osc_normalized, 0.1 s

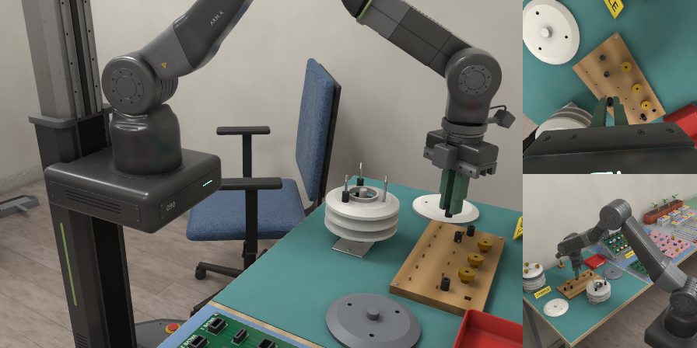R 673 71 102, 0 0 -100, 83 -56 0, 12. Base. Camera 745 -754 480, -44 81 -39, 88 47 0

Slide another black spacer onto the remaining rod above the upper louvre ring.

[-0.089, -0.014, 0.091, 0.000, -0.004, -0.046, 0.84, 0.000, 0.000, 0.000]
